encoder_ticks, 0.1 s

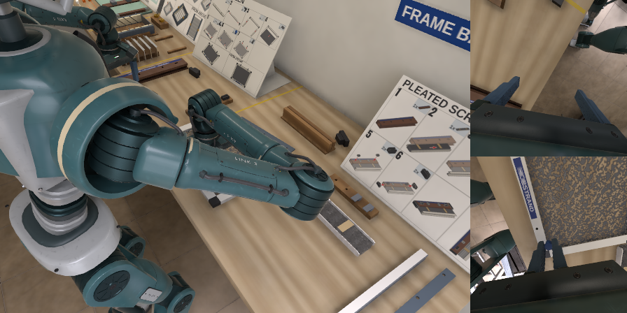R joints 58 44 -81 132 -116 95 10, 298 -136 921, 0 0 -100, 97 -25 0, 14. L joints 72 77 -81 130 -98 87 -37, 329 300 981, -1 1 -100, -100 0 1, 110. Torso joints 460. Base. Camera -115 -597 1577, 53 48 -70, 67 -74 1
2712,2553,1125,3550,730,3126,2156,14,2869,2926,1129,3533,929,3035,1632,110,460,0,0,2048

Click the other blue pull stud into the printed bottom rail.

2687,2497,1097,3557,688,3139,2219,0,2869,2926,1129,3533,930,3035,1633,110,460,0,0,2048
